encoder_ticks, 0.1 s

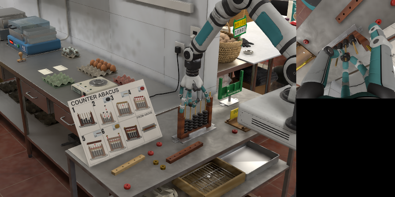R joints 0 47 96 0 37 -2, 620 -1 177, 0 0 -100, 100 3 0, 23, tips 0 -19 146, 90 -29 145, 11 16 146, -12 16 146, -90 -29 145. Torso joints 866. Base. Camera -635 1212 987, 73 -55 -41, -61 -79 0
2051,2577,3143,2049,2471,2024,23,0,-19,146,90,-29,145,11,16,146,-12,16,146,-90,-29,145,866,0,0,2048

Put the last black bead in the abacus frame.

2051,2616,3132,2049,2442,2024,24,0,-20,146,89,-29,145,11,17,146,-13,16,146,-89,-29,145,866,0,0,2048
